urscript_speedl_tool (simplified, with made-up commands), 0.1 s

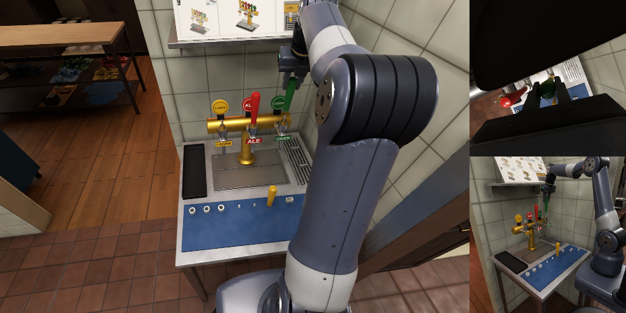R 176 339 613, 0 95 31, 100 0 1, 29. Base. Head -8 47. Camera 756, 0 74 68, 100 0 0

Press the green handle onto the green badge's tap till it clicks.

speedl(in_tool([-0.016, -0.002, 0.061, -0.04, -0.01, -0.01]), a=5)
rq_move(206)
set_base([0.000, 0.000, 0.00])
set_head([0.00, 0.00])
